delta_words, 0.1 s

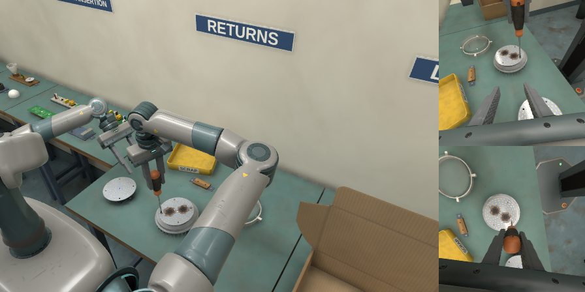R -218 764 751, -1 100 1, -80 0 -60, 33. L -323 833 905, 53 71 -47, -67 0 -74, 56. Base. Camera 968, -1 63 78, 100 1 0

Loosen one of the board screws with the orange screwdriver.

R down 3 ccw 6 close 33 L right 0 B500500500
